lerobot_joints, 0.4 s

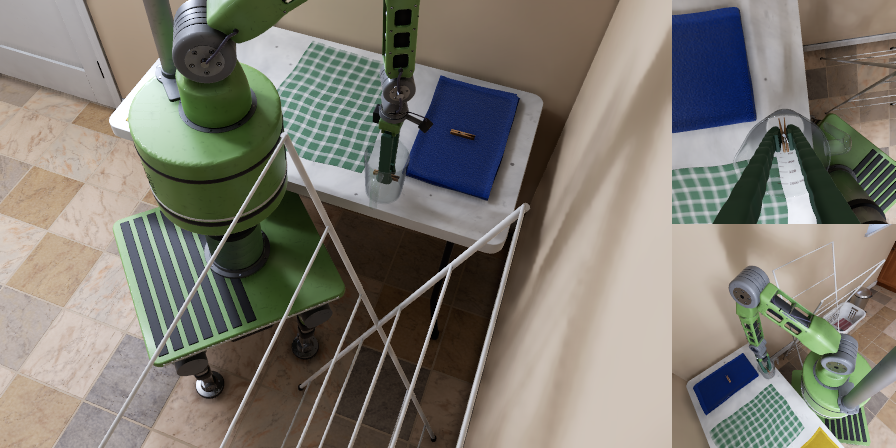R joints 17 51 126 3 3 25, 458 -117 77, 0 0 -100, -71 -71 0, 11. Torso joints 99. Camera -103 -1035 1355, 24 52 -82, 92 -40 1
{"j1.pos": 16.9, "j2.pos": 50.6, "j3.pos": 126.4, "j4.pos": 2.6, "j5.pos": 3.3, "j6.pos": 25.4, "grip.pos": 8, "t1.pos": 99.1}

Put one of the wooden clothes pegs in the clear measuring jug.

{"j1.pos": 16.8, "j2.pos": 57.3, "j3.pos": 123.8, "j4.pos": 2.1, "j5.pos": -1.3, "j6.pos": 25.8, "grip.pos": 21, "t1.pos": 99.1}
